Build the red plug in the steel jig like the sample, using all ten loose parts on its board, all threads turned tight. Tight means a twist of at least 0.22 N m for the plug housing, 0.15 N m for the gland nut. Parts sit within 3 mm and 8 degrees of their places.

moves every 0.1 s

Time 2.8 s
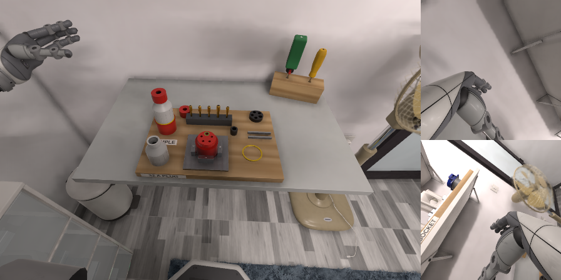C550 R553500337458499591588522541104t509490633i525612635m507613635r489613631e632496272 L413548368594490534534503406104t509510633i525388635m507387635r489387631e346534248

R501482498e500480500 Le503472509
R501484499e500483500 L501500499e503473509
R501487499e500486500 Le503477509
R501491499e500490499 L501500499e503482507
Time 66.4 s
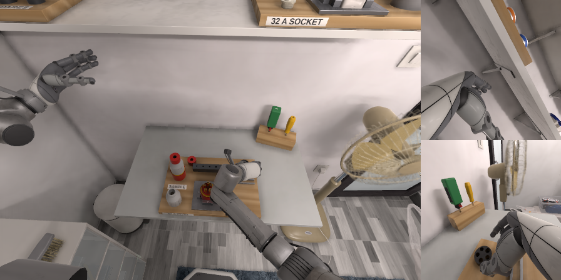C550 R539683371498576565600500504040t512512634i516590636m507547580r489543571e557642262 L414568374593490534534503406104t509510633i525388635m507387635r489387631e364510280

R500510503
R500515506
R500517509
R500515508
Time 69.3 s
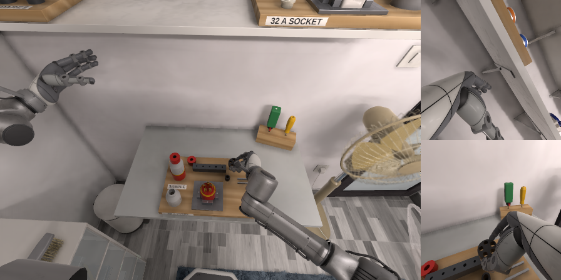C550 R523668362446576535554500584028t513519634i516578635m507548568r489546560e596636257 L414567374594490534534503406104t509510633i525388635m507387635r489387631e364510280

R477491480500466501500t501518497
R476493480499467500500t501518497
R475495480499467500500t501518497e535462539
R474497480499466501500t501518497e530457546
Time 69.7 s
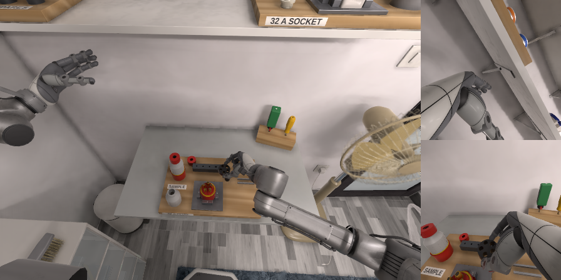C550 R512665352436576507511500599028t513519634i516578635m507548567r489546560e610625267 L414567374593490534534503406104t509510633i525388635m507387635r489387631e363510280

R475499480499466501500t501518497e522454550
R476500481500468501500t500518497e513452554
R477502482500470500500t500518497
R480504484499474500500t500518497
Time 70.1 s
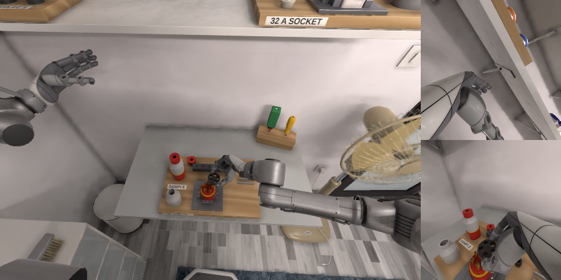C550 R503665344438576482471499596028t513519634i516578635m507548567r489546560e615608286 L414568374593490534535503406104t509510633i525388635m507387635r489387631e363510279

R484505488499479500500t500518497
R489504491499484500500t500519497
R493504494500489500500t500519497
R497502497500494500500t500519496
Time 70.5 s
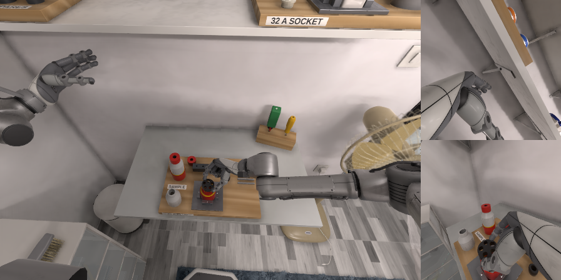C550 R497666338445576465446500584028t513519634i516578635m507548567r489546560e612596300 L414567374593490534535503406104t509510633i525388635m507387635r489387631e363510279

Rt500518496
R500500500500499500500t500518496
Rt500518497
Rt500518497
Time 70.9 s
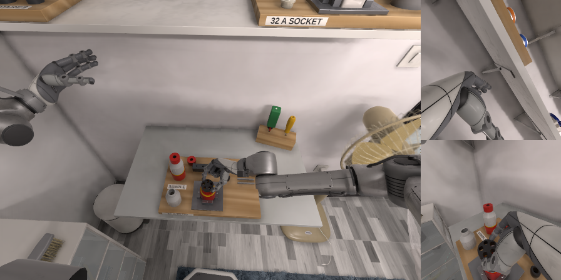C550 R496666338446576463443500582028t513519634i516578635m507548567r489546560e611594302 L414567374593490534534503406104t509510633i525388635m507387635r489387631e363510279

R501502499t500518497
R502505501500502500500t500519497
R503508504500505500500t500519497
R503509505500505500500t500518497
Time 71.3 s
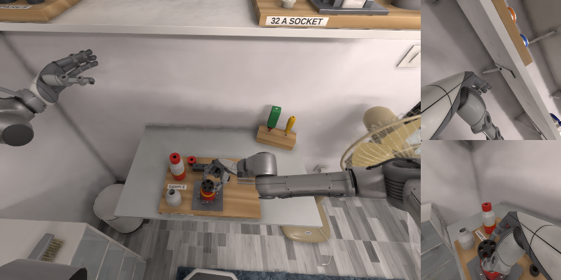C550 R496668339446576464445500584028t513519634i516578635m507548567r489546560e611597300 L414567374593490534534503406104t509510633i525388635m507387635r489387631e363510279

R502509503t500518496
R501510501t500518496
R501511499500501500500t499516497i502485497
R501512499t500507499i501494499
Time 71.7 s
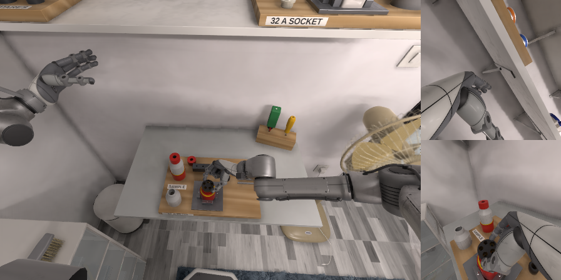C550 R497672340445576465447500585028t513519634i516578635m507548567r489546560e610600299 L414567374593490534534503406104t509510633i525388635m507387635r489387631e363510279

R501513499t500500501i500501500
R501509499t500499500
hold
Rt500499500i500501500
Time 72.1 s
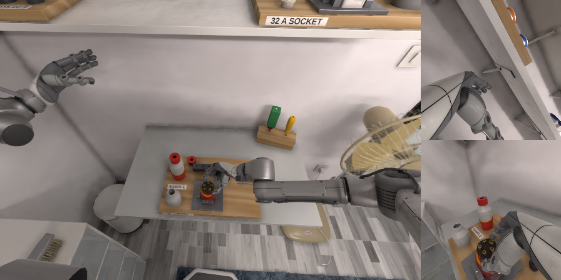C550 R497675340445576465448500585031t513517634i516579635m507548567r489546560e609602298 L414567374593490534534503406104t509510633i525388635m507387635r489387631e363510279

Rt500498500i500502500
Rt499495500i500507500m500499503r500499502
Rt499495500i500508500m500499506r500499505
Rt499497500m500500506r500499506
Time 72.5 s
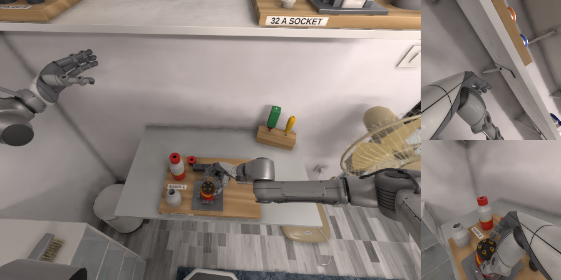C550 R497675340445576466448500585039t512512634i516587635m507547572r489545564e609602298 L414567374593490534534503406104t509510633i525388635m507387635r489387631e363510279

Rt500500499m500500507r500499506
R500496499t500501500m500500506r500499505
R500491499m500499505r500499504
R501487499
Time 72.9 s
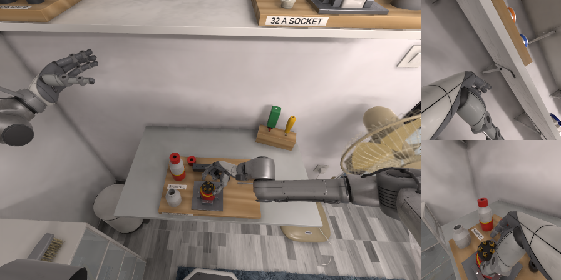C550 R497673340445576466448500585039t512513634i516588635m507547579r489544570e609601298 L414567374593490534534503406104t509510633i525388635m507387635r489387631e363510279

R501487499
R501491499
hold
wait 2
Ri500501500
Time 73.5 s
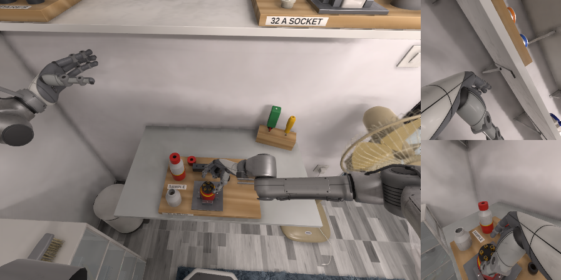C550 R497670340445576466448500585039t512513634i516588635m507547580r489544571e611599299 L414567374593490534534503406104t509510633i525388635m507387635r489387631e363510279

Rt499496501i502506501m499501509
Rt498488501i505513501m498510531
Rt497482500i507519500m499539549
Rt497483498i507517499m500555541
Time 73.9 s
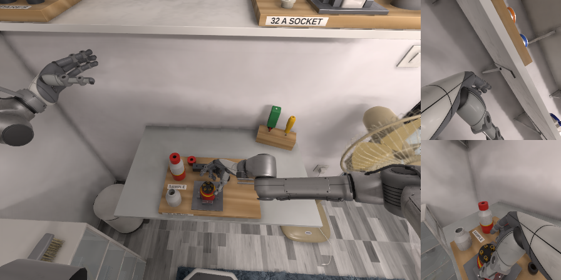C550 R497670340445576466448500585055t511504635i519599637m506551604r489544571e610599299 L414567374593490534534503406104t509510633i525388635m507387635r489387631e363510279

Rm502547519
Rm502529504
Rm501514500
hold
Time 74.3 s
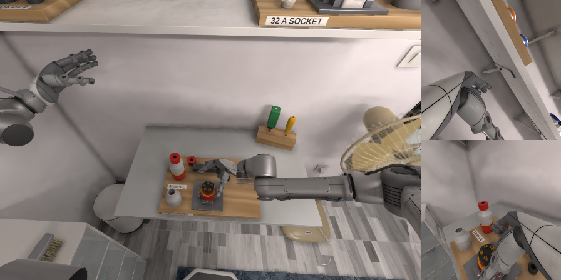C550 R497670340445576466448500585104t509490633i525611635m507611635r489544571e610599299 L414567374593490534534503406104t509510633i525388635m507387635r489387631e363510279

R498500498501500499500t500503500i501499500m500494500
R493499497502500497500t501507500i501495500m500489500
R486498496504501494500t501509500i500493499m500487500
R479497495506502490500t502510500i500495498m500489500
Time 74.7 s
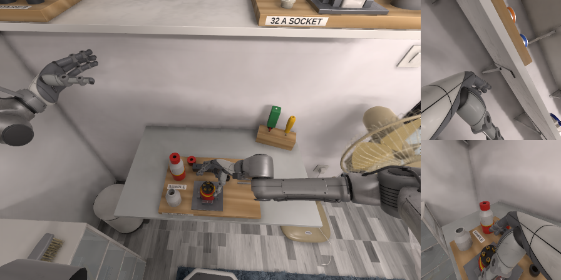C550 R495670340447578467448500585092t510496634i526604637m507603635r489544571e609601298 L414567374593490534534503406104t509510633i525388635m507387635r489387631e363510279

R472496493508502487500t501506500i500496498m500495500
R468496493509503485500t501506500i500498499m500497500e469511512
R467497492509503485500i500495500
R467499493509503485500t500504500i500497500m500498500
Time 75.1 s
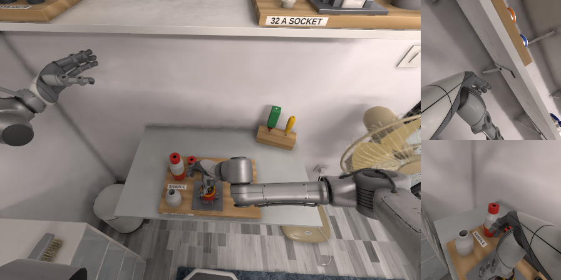C550 R482668338464591480451500587075t511506634i525598635m507595635r489544571e597607301 L414567374593490534535503406104t509510633i525388635m507387635r489387631e363510279

R467500492508503485500t500501500i500497500m500500501
R466500492508503484500i500498500
R467501492508502484500e446498519
R468503492508502484500m500500499e445496516
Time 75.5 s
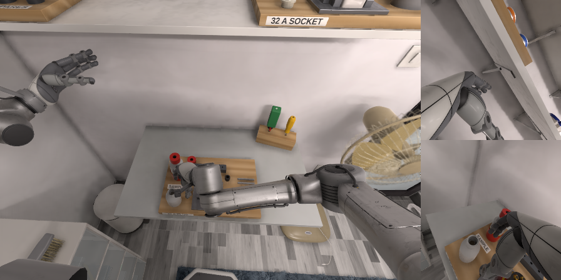C550 R469669335484598491455500589072t511507634i525595635m507595636r489544571e577610307 L414567374593490534534503406104t509510633i525388635m507387635r489387631e364510279

R472503494507502486500e450496512
R478503494505502490500e459497507
R486503496503501493500e473498504
Re486498502
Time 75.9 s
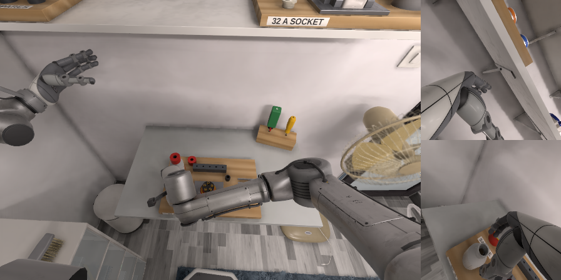C550 R461670333499600499457501590072t511507634i525595635m507595635r489544571e562610309 L414568374593490534534503406104t509510633i525388635m507387635r489387631e364510279

R500501499501500499500
hold
hold
R500510497
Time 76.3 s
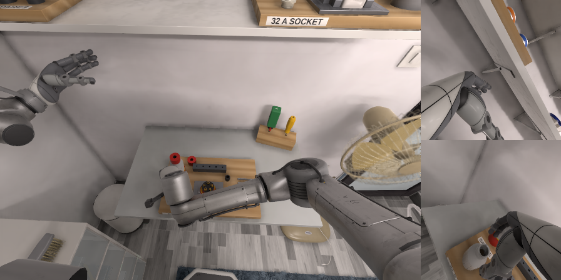C550 R460670333500600500457500591072t511507634i525595635m507595635r489544571e560610309 L414567374594490534534503406104t509510633i525388635m507387635r489387631e364510279

R499520496
R499529496
R500532498e494509492
R501528499
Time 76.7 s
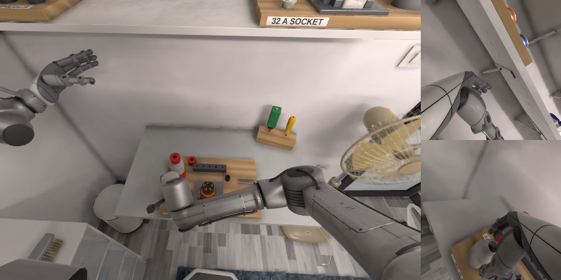C550 R460679333500600500457500590072t511507634i525595635m507595635r489544571e559614306 L414568374593490534534503406104t509510633i525388635m507387635r489387631e364510279

R501519499t500503500i500497500m500498500
R501510499t501506500i500494500m500495500
Ri500494500
R501502499t501505500i500494500m500495500
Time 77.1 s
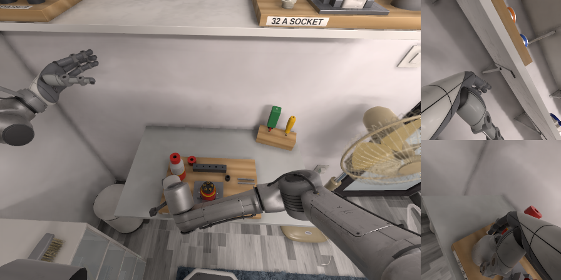C550 R460686333500600500457500590062t512512634i525589635m507591635r489544571e558616304 L414568374593490534534503406104t509510633i525388635m507387635r489387631e364510279

R501501499t501504500i500495500m500495500
Rt501504500i500495500m500495500
Rt501504500i500495500m500495500
Rt500499500i500501500m500495500
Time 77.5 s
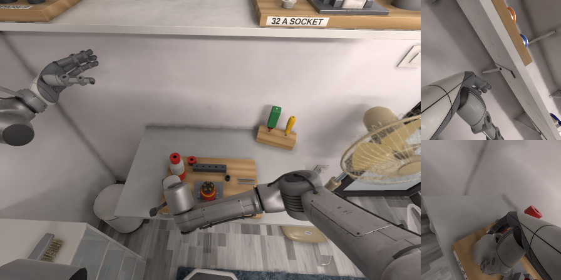C550 R460686333500600500457500590055t513514634i525584635m507585635r489544571e558616304 L414568374593490534534503406104t509510633i525388635m507387635r489387631e364510279

Rt500505500i500499500m500499500
R501499499t501514499i500495499m500496499r500500498
R501492499500499500500t502522497i499490499m500493498r500500497
R502483499500497500500t501522497i499489499m500490498r500500497
R506473500500492500500t501522496i499488498m499488497r500500497e514480518
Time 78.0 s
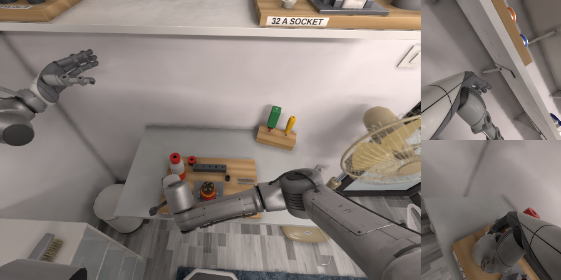C550 R460682333500600500456500590052t513517634i526584635m507585635r489544568e559615305 L414568374593490534534503406104t509510633i525388635m507387635r489387631e364510279

R511465501500487500500t501522496i499487498r500500497e522471524
R518462502500483500500t501522496r500500497e530465525
R524463502500482500500t501522496i499488498r500501497e535462523
R531468503500482500500t501522496m500489498r500501497e540460520
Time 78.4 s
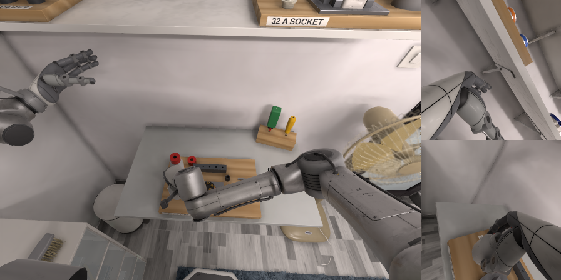C550 R466668333500600500438500578051t513517634i526583635m506584635r489544564e570603314 L414568374594490534534503406104t509510633i525388635m507387635r489387631e364510279

R535473504500481500500t501522496r500501497e542458517
R539480505499481500500t501522496e544458512
R542486505499482500500t501522496r500501498e543459507
R543494505499483500500t501522496e541462503
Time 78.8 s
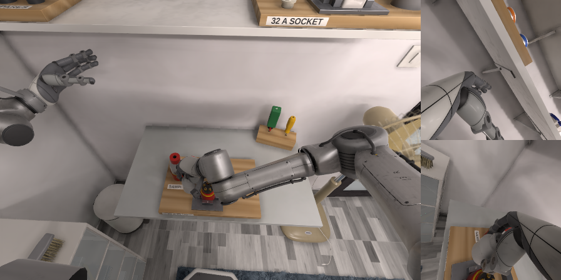C550 R481659336500600500420500560051t513517634i526583635m507584635r489545561e588588318 L414568374593490534534503406104t509510633i525388635m507387635r489387631e364510279

R541500504500483500500t501522496r500501499e534465501
R533505504500486500500t501522496
R523507502499488500500t501522496
R512507500499482500500t501522496
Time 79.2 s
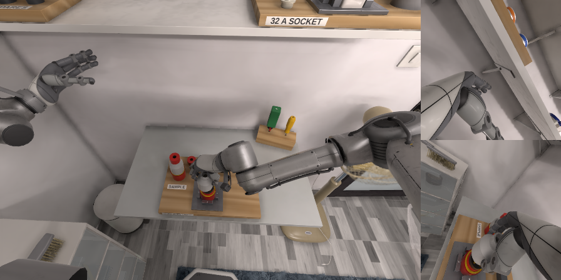C550 R493660338500600500410500544051t513517634i526583635m507584635r489546560e598578318 L414567374594490534534503406104t509510633i525388635m507387635r489387631e363510279

R503503499500471500500t501522496
R499501498500458500500t501522496
R499500499500449500500t501522496i498488498
R501499503500445500500t501522496e379406528
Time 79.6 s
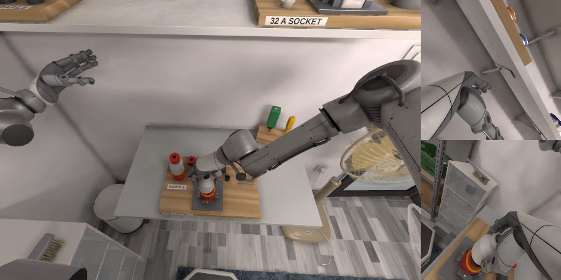C550 R494661337499600500400499499051t513517634i526583635m507584635r489546560e580552329 L414567374593490534535503406104t509510633i525388635m507387635r489387631e363510279

R502497505501444499500t501522496e388442510
R503497500500442498500t501522496e420485501
R504499497499442498500t501522496e450512498
R506501497499442498500t501522496m500489497e465525498
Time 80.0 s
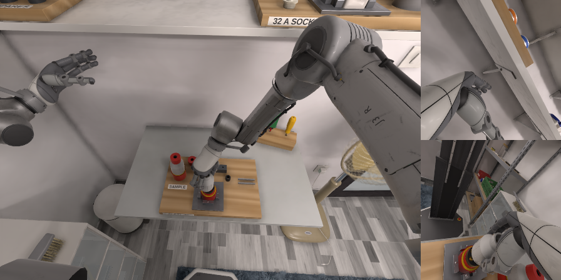C550 R495660338498600501438499421051t513517634i526583635m507584635r489546560e550540331 L414567373593490534534503406104t509510633i525388635m507387635r489387631e364510279

R504503498500442498500t501522496e473532496
R502502499500442498500t501522496e476533495
R501502500500443498500t501522496e475532494
R500502499500443498500t501522496e476525492
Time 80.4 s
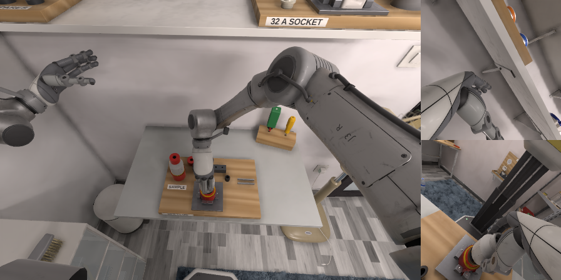C550 R495661337499600500515500401051t513517634i526583635m507584635r489546560e539553329 L414568373593490534535503406104t509510633i525388635m507387635r489387631e363510279

R500500499501443499500t501522496e478521494
R501501498501443499500t501522496e484515494
R501501499501444499500t501522496e489511495
R500501499501452499500t501522496e489507497
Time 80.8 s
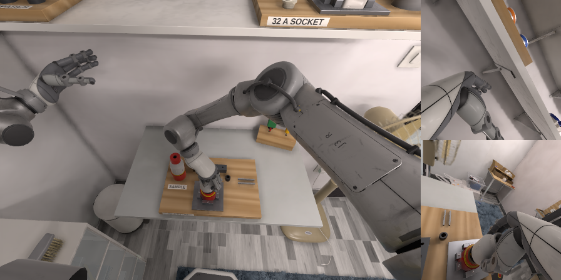C550 R496661337499600499581500441051t513517634i526583635m507584635r489546560e534559328 L415568373594490534534503406104t509510633i525388635m507387635r489387631e364510279

R500501500501462499500t501522496e494502498
R500501499501478499500t501522496
Rt501522496
Rt501522496
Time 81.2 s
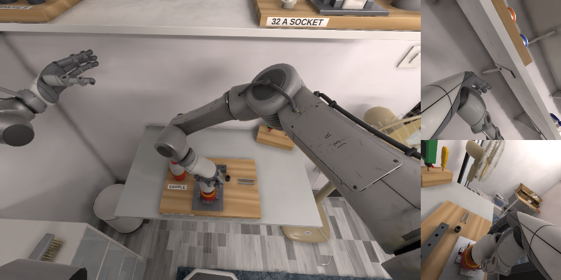C550 R495661338500600500596500473051t513517634i526583635m507584635r489546560e533559327 L414568373594490534534503406104t509510633i525388635m507387635r489387631e364510279

Rt501522496
Rt500522496
Rt500522496
Rt500522496
R500501498t500522496
Rt500522496
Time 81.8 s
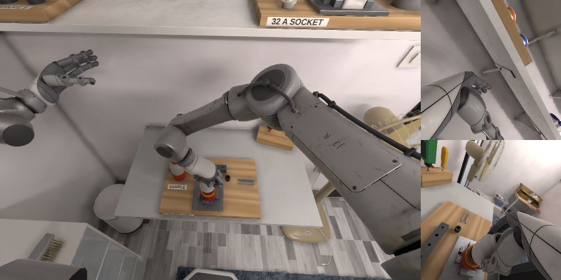C550 R495661338500600500596500473051t513517634i526583635m507584635r489546560e533559327 L414568373594490534534503406104t509510633i525388635m507387635r489387631e364510279

Rt500522496
Rt500522496
Rt500522496
R502504499t500522496
R503510500t500522496e503511499
R503515501t500522496e505518498
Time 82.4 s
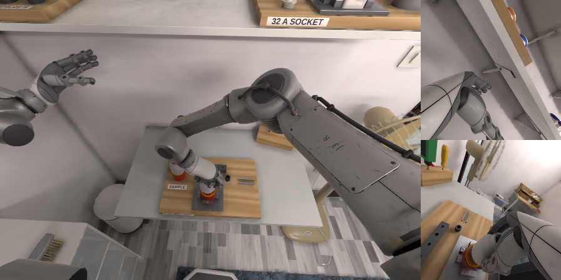C550 R495663338500600500596500473051t513516634i526583635m507584635r489546560e533561327 L414568373594490534534503406104t509510633i525388635m507387635r489387631e364510279

R504516501t500522496e503519498
R503514500t500522496e502515497
R502512499t500522496e502513497
R501508499t500522496e500509498
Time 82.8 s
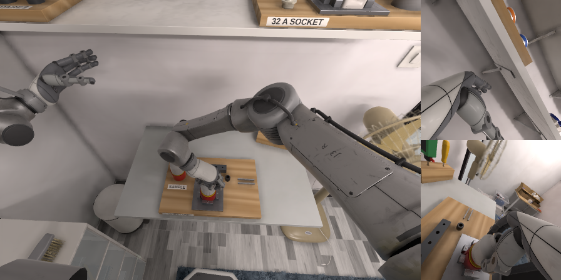C550 R496669338500600500596500473051t513516634i526583635m507584635r489546560e535568326 L414568373593490534534503406104t509510633i525388635m507387635r489387631e364510279

Rt500523496
Rt500523496i499489499
Rt500523496m501490498
Rt500523496
R501502499500507501500t500523496e504507499
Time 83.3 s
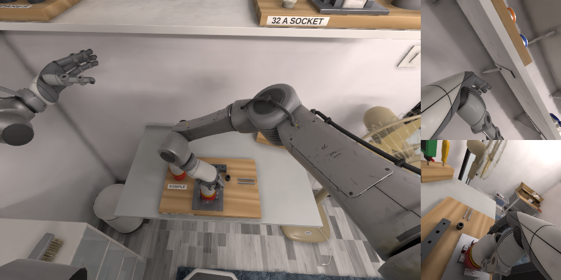C550 R496668338500600500596500473051t513516634i526583635m507584635r489546560e535569326 L414567374594490534534503406104t509510633i525388635m507387635r489387631e364510279

R501502499500521501500t500523496
R502503499500538500500t500523496
R502503499500552500500t500523496
R502502499500560501500t500523496
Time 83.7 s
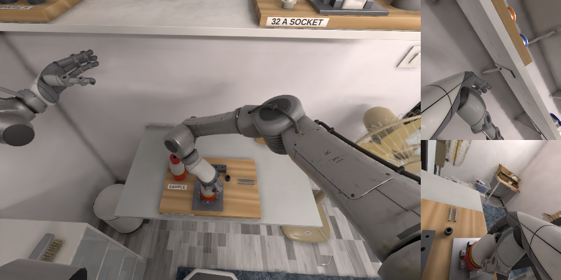C550 R496669338501600500574500433051t513516634i526583635m508584635r489546560e540576325 L414568374593490534534503406104t509510633i525388635m507387635r489387631e364510280

R502503499501562501500t500523496
R502503499500562500500t500523496
R501503499500563501500t500523496
R501503499500563501500t500523496
